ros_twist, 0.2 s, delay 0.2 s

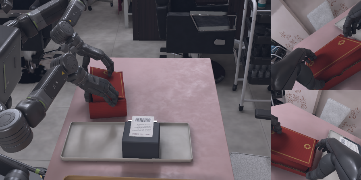R 471 -96 91, -3 29 -96, 100 8 -1, 83, tips 15 -2 124, 21 97 125, 4 95 125, -13 95 122, -27 94 108. L 441 63 100, 14 -5 -99, -99 -11 -13, 74, tips 14 -4 124, 21 -91 125, 4 -94 125, -12 -90 121, -28 -91 109. Base. Camera 709 -1306 908, -7 84 -54, 100 7 -3

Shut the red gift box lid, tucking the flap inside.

right_twist: {linear: {x: 0.014, y: -0.151, z: 0.065}, angular: {x: 0.00, y: 0.00, z: 0.00}}
right_gripper: {position: 0.082}
right_thumb: {thumb_x: 0.000, thumb_y: 0.000, thumb_z: 0.000}
right_index: {index_x: 0.000, index_y: 0.000, index_z: 0.000}
right_middle: {middle_x: 0.000, middle_y: 0.000, middle_z: 0.000}
right_ring: {ring_x: 0.000, ring_y: 0.000, ring_z: 0.000}
right_little: {little_x: 0.000, little_y: 0.000, little_z: 0.000}
left_twist: {linear: {x: -0.011, y: -0.001, z: -0.012}, angular: {x: -0.04, y: 0.44, z: -0.01}}
left_gripper: {position: 0.067}
left_thumb: {thumb_x: 0.000, thumb_y: 0.000, thumb_z: 0.000}
left_index: {index_x: 0.000, index_y: 0.000, index_z: 0.000}
left_middle: {middle_x: -0.002, middle_y: 0.010, middle_z: -0.004}
left_ring: {ring_x: 0.000, ring_y: 0.000, ring_z: 0.000}
left_little: {little_x: 0.000, little_y: 0.000, little_z: 0.000}
cmd_vel: {linear: {x: 0.000, y: 0.000}, angular: {z: 0.00}}
